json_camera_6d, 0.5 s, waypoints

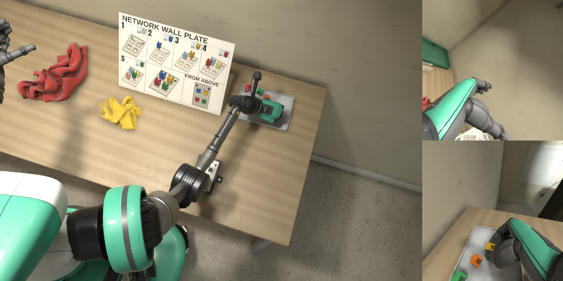R 239 -134 1445, 20 -16 97, 92 37 -13, 6, tips 15 31 124, 16 59 125, 6 44 72, -10 40 64, -21 39 57. L -481 -259 941, 66 -71 23, 74 59 -30, 96, tips 15 12 123, 21 -106 124, 4 -106 125, -13 -107 122, -28 -104 102. Base. Camera 1339, 0 -35 -93
{"right": {"position": [0.239, -0.134, 1.445], "rotation": [0.337, -0.914, -0.226, 0.920, 0.370, -0.127], "gripper": 0.006, "thumb": [0.015, 0.031, 0.124], "index": [0.016, 0.059, 0.125], "middle": [0.006, 0.044, 0.072], "ring": [-0.010, 0.040, 0.064], "little": [-0.021, 0.039, 0.057]}, "left": {"position": [-0.481, -0.259, 0.941], "rotation": [-0.078, -0.376, -0.923, 0.745, 0.594, -0.305], "gripper": 0.096, "thumb": [0.015, 0.012, 0.123], "index": [0.021, -0.106, 0.124], "middle": [0.004, -0.106, 0.125], "ring": [-0.013, -0.107, 0.122], "little": [-0.028, -0.104, 0.102]}, "base": [0.000, 0.000, 0.000]}

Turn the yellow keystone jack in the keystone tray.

{"right": {"position": [0.233, -0.145, 1.408], "rotation": [0.179, -0.960, -0.216, 0.979, 0.196, -0.059], "gripper": 0.000, "thumb": [0.017, 0.042, 0.121], "index": [0.018, 0.048, 0.121], "middle": [0.006, 0.044, 0.068], "ring": [-0.009, 0.040, 0.059], "little": [-0.021, 0.039, 0.053]}, "left": {"position": [-0.482, -0.259, 0.941], "rotation": [-0.079, -0.376, -0.923, 0.745, 0.594, -0.305], "gripper": 0.096, "thumb": [0.015, 0.012, 0.123], "index": [0.021, -0.106, 0.124], "middle": [0.004, -0.106, 0.125], "ring": [-0.013, -0.107, 0.122], "little": [-0.028, -0.104, 0.102]}, "base": [0.000, 0.000, 0.000]}
